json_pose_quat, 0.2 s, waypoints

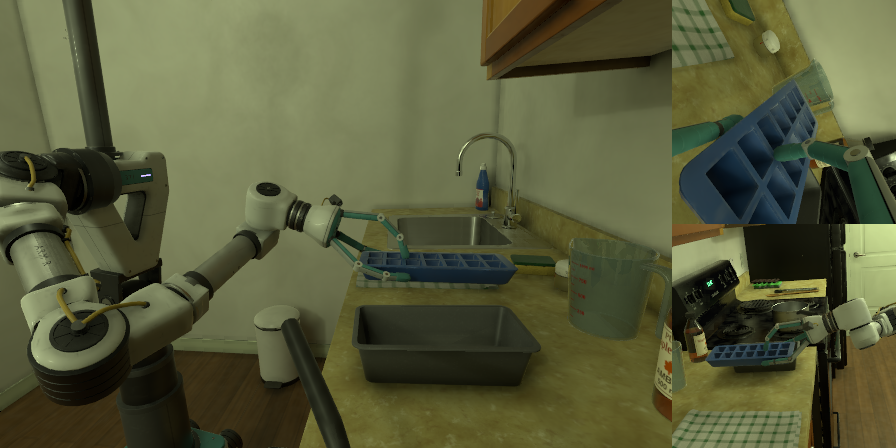R 702 21 133, 93 14 -34, 31 -80 52, 66, tips 0 -52 201, -6 -2 192, -51 32 201. Base. Camera 781 -602 337, -32 92 -22, 95 32 -5
{"arm": {"position": [0.702, 0.021, 0.133], "rotation": [0.126, 0.766, 0.294, 0.558], "gripper": 0.066, "thumb": [0.000, -0.052, 0.201], "index": [-0.006, -0.002, 0.192], "middle": [-0.051, 0.032, 0.201]}, "base": [0.000, 0.000, 0.000]}

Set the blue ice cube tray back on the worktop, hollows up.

{"arm": {"position": [0.697, 0.049, 0.078], "rotation": [0.101, 0.775, 0.280, 0.558], "gripper": 0.051, "thumb": [0.000, -0.032, 0.199], "index": [-0.018, -0.011, 0.184], "middle": [-0.029, 0.017, 0.200]}}
